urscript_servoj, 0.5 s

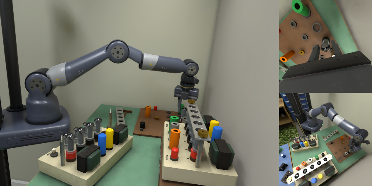R joints 21 69 25 6 82 -61, 699 -225 885, 9 8 -99, 63 -78 0, 41. Torso joints 449. Base. Camera 33 -991 1255, 44 85 -29, 89 -44 7
servoj([0.3729, 1.2049, 0.4395, 0.1061, 1.4358, -1.0594])
rq_move(159)
set_torso([0.449])
set_base([0.000, 0.000, 0.0000])

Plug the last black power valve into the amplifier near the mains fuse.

servoj([0.3732, 1.2055, 0.4405, 0.1059, 1.4345, -1.0601])
rq_move(252)
